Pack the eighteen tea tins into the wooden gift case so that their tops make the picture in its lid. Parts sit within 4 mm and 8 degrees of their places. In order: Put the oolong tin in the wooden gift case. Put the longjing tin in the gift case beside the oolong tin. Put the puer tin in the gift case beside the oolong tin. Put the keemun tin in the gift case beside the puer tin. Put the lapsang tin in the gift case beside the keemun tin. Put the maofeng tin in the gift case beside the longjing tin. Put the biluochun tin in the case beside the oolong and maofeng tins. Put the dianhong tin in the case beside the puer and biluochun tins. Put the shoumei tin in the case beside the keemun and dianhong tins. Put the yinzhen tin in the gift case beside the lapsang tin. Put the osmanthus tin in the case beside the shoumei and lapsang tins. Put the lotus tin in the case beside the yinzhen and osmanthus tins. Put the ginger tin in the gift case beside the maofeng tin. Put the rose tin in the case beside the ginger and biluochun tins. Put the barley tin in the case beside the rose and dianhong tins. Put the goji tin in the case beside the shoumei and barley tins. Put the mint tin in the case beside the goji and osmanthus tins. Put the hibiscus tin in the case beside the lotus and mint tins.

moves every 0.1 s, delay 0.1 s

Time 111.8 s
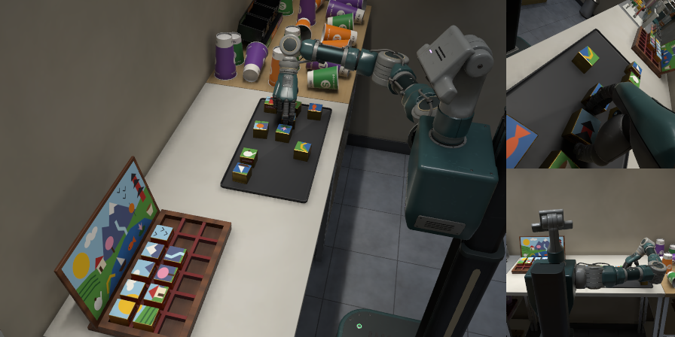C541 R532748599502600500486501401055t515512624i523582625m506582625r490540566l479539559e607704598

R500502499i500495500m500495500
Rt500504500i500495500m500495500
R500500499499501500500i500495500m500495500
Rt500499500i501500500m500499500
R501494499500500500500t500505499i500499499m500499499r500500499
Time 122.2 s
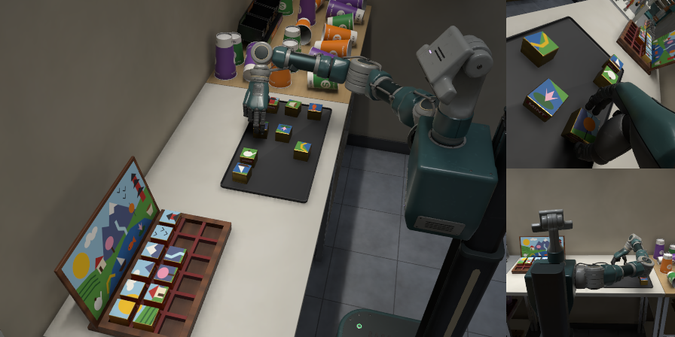C541 R509749587502600500485501401049t515514625i524579625m507578626r490540566l479539559e585707593

Rt500504500i500495500m500494500
Rt500504500i500495500m500499500
R501497498t500499500i500498500
R501490498t500505499m500497499r500500499
R500479498500501500500t500509498i499497499m499494498r500500497l500501498
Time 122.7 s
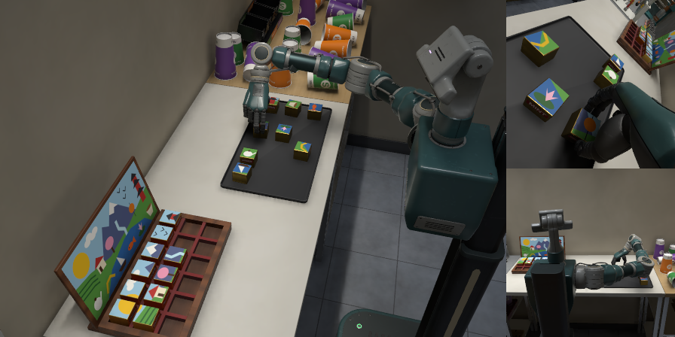C541 R509749587502600500485501401044t515516625i524575626m507575626r490540566l479539559e586707593

R498466492499503500500t501513498i499495499m499493498l500500497
R495459484499506501500r500500497l501500497
R488462469499511501500i500495499r500500497l501501498e499488501
R482470455499517501500t500512498r500500497l501501498
R476482441499523502500r500500497l500500498
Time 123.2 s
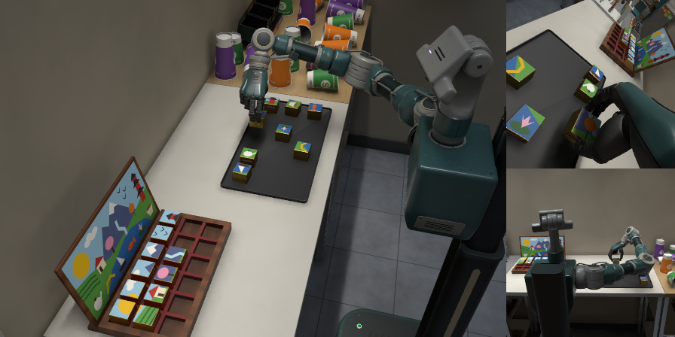C541 R505733579501600499474500404041t516517624i524574625m506574625r490540562l479540556e585703593

R473492433499527502500r500500497l500500498
R471498429499528503500
R470499427499528503500r500501498l500501498
R471500426499528503500e477500489
R471499426499528503500e467496483
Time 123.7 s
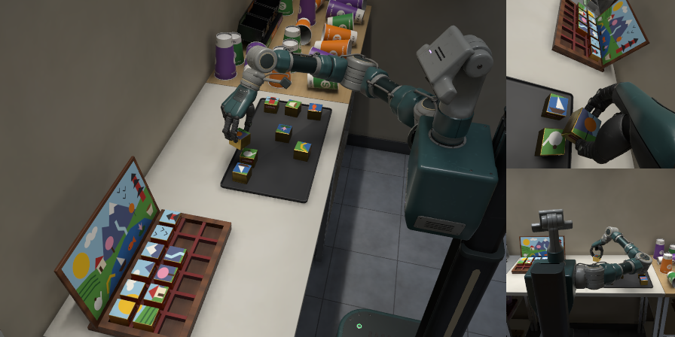C541 R491730546498600500433498425041t515518624i524575625m506574625r491540558l479540552e581703591

R471499426500528503500r499501499l500501499e460495477
R471500426500528503500e452495468
R471502426501529502500
R471503426501529502500r500501499
R470505426501529502500
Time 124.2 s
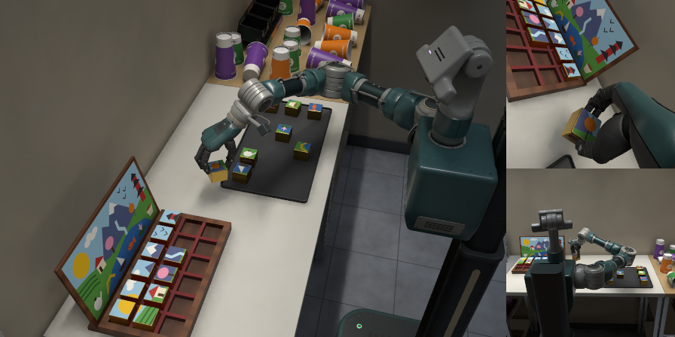C541 R476730510494600503406496466041t515518624i524575625m506574625r490541557l478542551e560701578

R471507427501528502500
R472508431502527501500e455495421
R475507436502526501500e464493419
R479506446502522501500e475494426
R484506457502517501500e485492439
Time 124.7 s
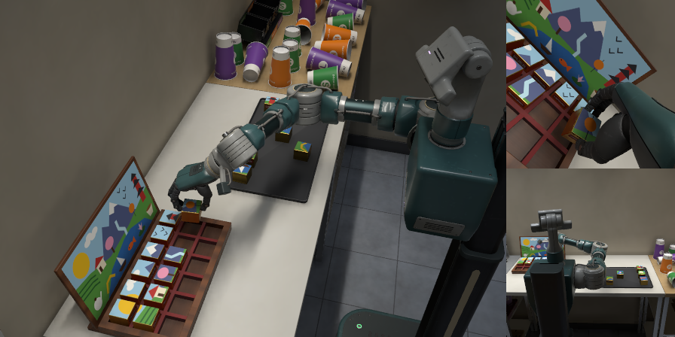C541 R461733477494599509401493511041t515518624i524575625m506574625r490542556l478542551e536698543

R489504472502512501500e492487457
R494502483501507501500e496490473
R498501493e498496487
R500501498500501500500e499500494
Re500501499
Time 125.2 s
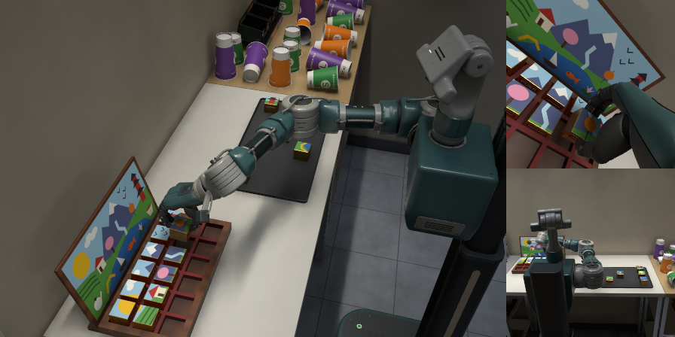C541 R457735466495599512404492526041t515518624i524575625m506574625r490542556l478542551e531694523

hold
hold
R501507499502498501500
R501516498503497501500
R501520498
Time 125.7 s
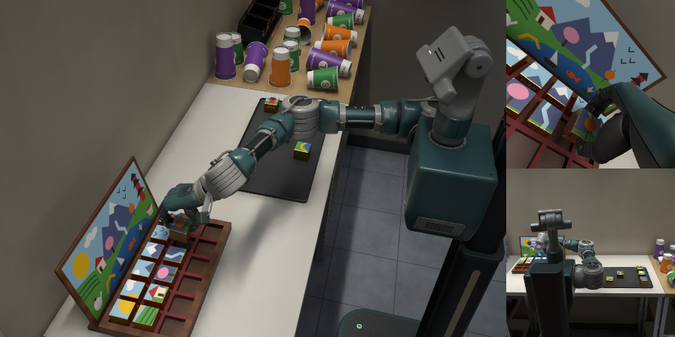C541 R457738466494599513403491524041t515518624i524575625m506574625r490542556l478542551e531696522

R502516499501499500500
R503511498
R503507497
R503504497
R502504498499500500500
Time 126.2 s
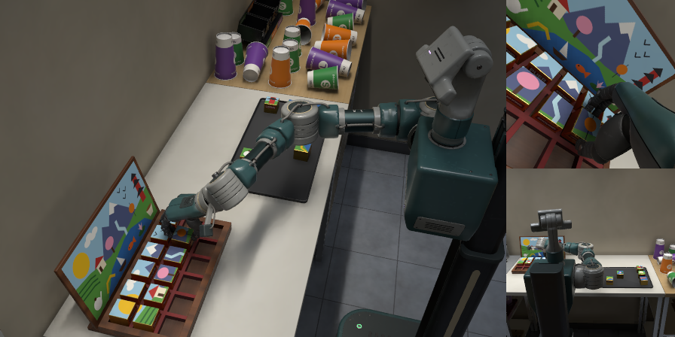C541 R457744465494599514403491523041t515518624i524575625m506574625r490542556l478542551e532699522

R502505501496500501500
R501505503494499501500
R502503503496499501500
hold
hold
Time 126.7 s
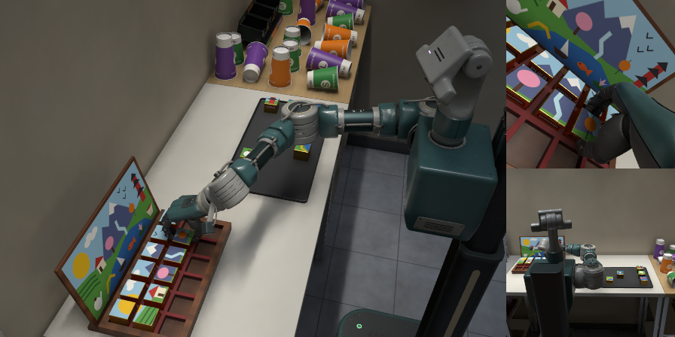C541 R458746466492599509403491522041t515518624i524575625m506574625r490542556l478542551e532701526

hold
R501501501498500501500t500506500i500497500m500497500
R501503501497500501500t500499500i500499500m500499500
Ri500501500m500501500e501499505
R502499499t500499500i500502500m500502500
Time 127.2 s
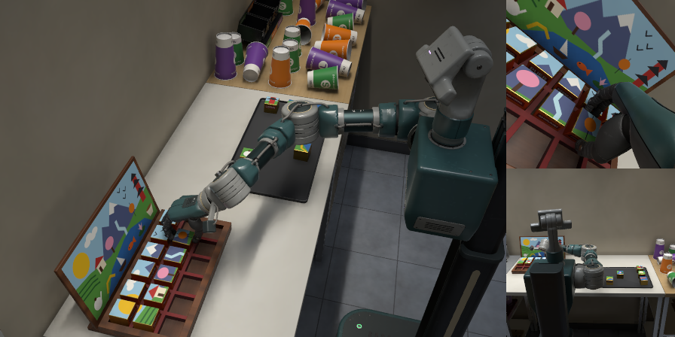C541 R457746466491599506403490523043t515516624i524575625m506575626r490542556l478542551e532702527

R503491499t500499500i500503500m500503500
R503483502t500498500
R505477511i500502500
R509475522i500501500m500502500r500499502l500499503
R515482539499500499500r500499506
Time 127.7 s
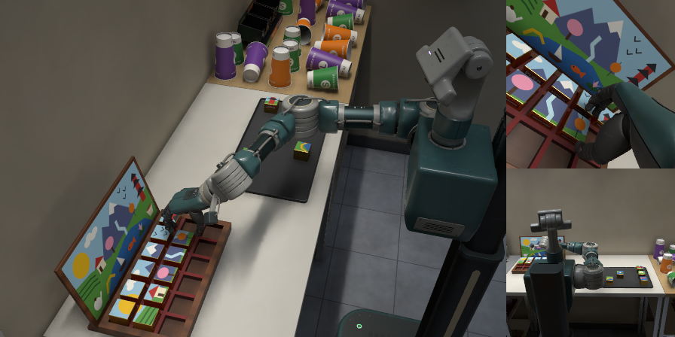C541 R459740468491599506403490523049t515514624i524579625m506578626r490542556l478542551e532699529

R520491553r500500505l501497504e516500554
R525498565r500500503l501499504e524502564
R527499570499500499500r500500502l500499504e531501566
R528499572499500498500r500500502e537502564
R528499572r500500502l500500502e542503559
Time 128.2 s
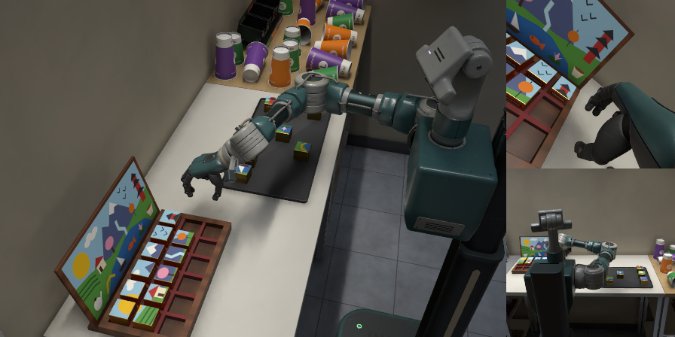C541 R470737498493600504403492523050t515514624i524579625m506579626r490541563l479539558e542698556

R528499571500500498500r500500502e546502554
R528500571500500498500e551499551
R528500572r500499502
R527499572499500499500
R527499572499500498500
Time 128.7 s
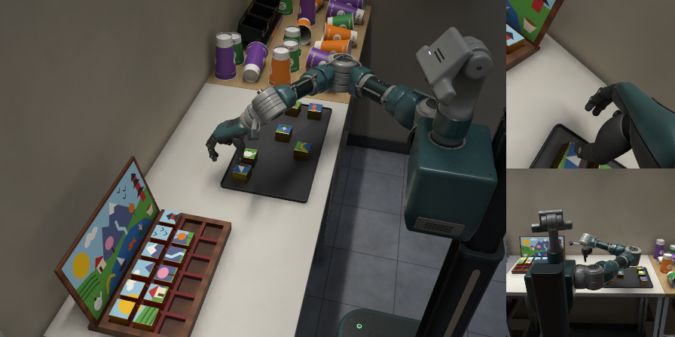C541 R484736534495600503403495523050t515514624i524579625m506579626r490540566l479539559e566698583

R528501572e560495529
R528501572
R528502572500501499500
R528504572
R528505572500500498500
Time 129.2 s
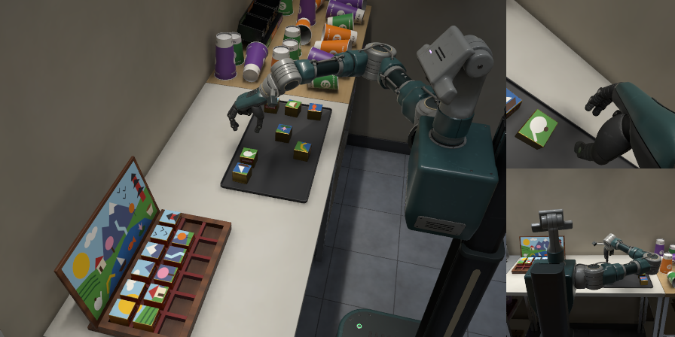C541 R498738570498600501403498523050t515514624i524579625m506579626r490540566l479539559e596697597

R528506572500500498500
R528506571
R527506568500501499500
R525505562
R521505552500500499500
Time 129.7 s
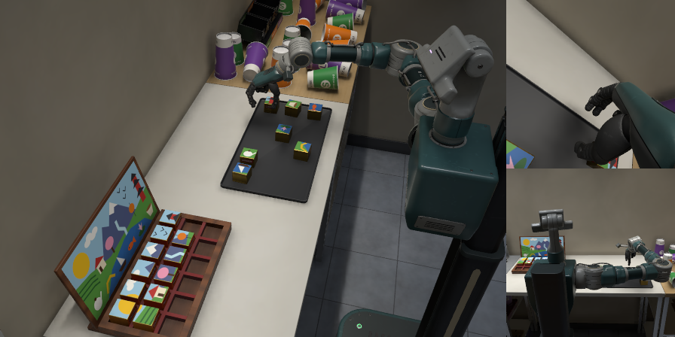C541 R513741609501600500403501524050t515514624i524579625m506579626r490540566l479539559e619696600

R516504541500500499500
R511503527
R507502516
R504501506
hold
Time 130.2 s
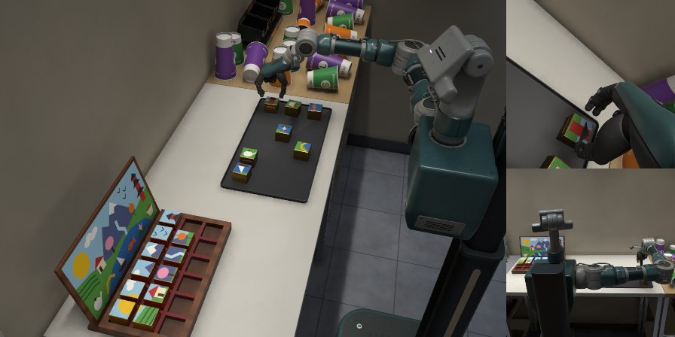C541 R518743622502600499403502523050t515514624i524579625m506579626r490540566l479539559e621696600

hold
hold
R501506499t500498500i500503500m500503499
R501513499
R501516499m500502500
R500513499
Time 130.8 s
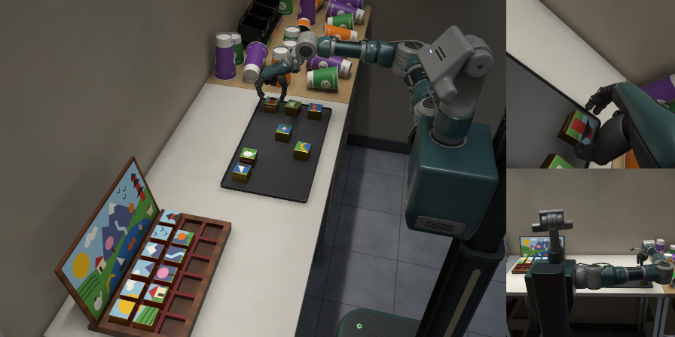C541 R518746622502600499403502523054t515513624i524581625m506582625r490540566l479539559e621696600

R500507498500500500500
hold
R501499498
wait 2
R501500499t500506500i500495500m500495500
R500502499
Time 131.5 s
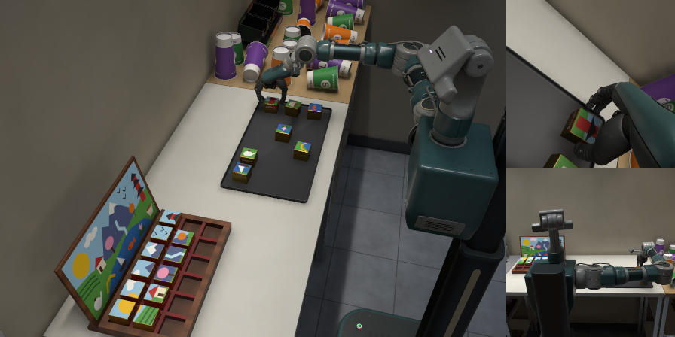C541 R518749622502600499403502523054t515512624i524582625m506582625r490540566l479539559e621697600

Ri500495500m500495500
Rt500504500i500495500m500495500
Rt500499500i500495500m500495500
R501497499t500501500i499500500m500499500
R501490499t501507499i500499500m500499499r500500499
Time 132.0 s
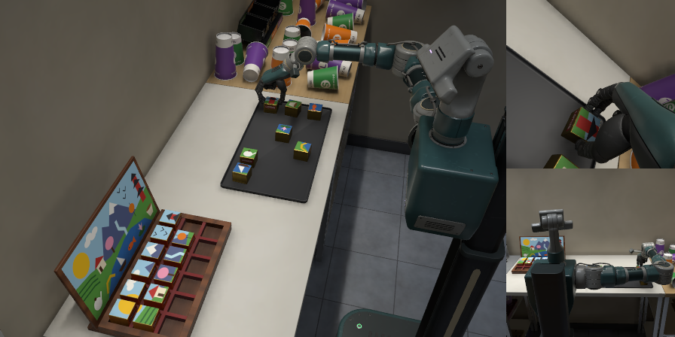C541 R518750622502600499403502523044t515516625i524574625m506575626r490540566l479539559e621697600

R501479497t501513498i500498499m500498498r500500497l501500497e501494501
R498466491500498500500t501512498i500495499m500495498
R494458482500495500500t500511498i499493499m500493499r500500497
R488460467501490500500r500500497l501500498
R482468452501486501500r500500497l500500498
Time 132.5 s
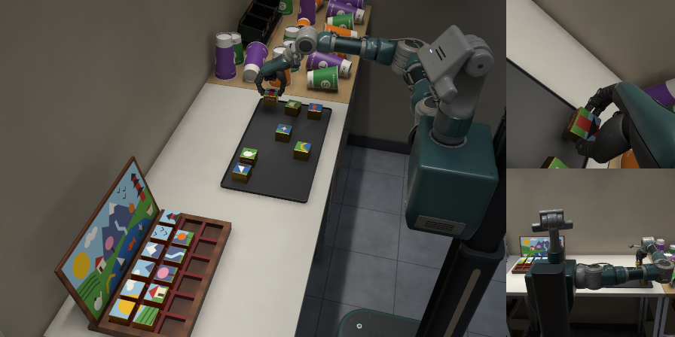C541 R517739619502600499402502521042t515519624i524575625m506575625r490540563l479539556e620694600

R476481438501481501500r500500497l500500498
R472492428501478501500t501512498i500495499r500500497l500500498
R471499424501477501500e469500499
R471500423501477502500r500501498l500501498
R471499424501477502500
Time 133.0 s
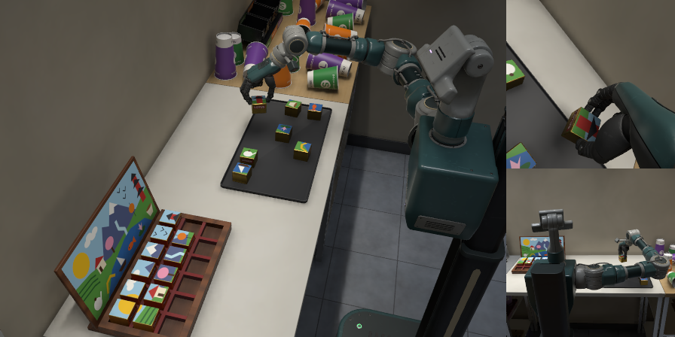C541 R505730590501600501401501488041t515518624i524575625m506575625r491540559l479539553e609695599

R471499423500476502500
R471500424500476502500r499501499l500501499
R472500424500477502500
R472500424500477502500e448502479
R471500424500477502500r500501499l500501499
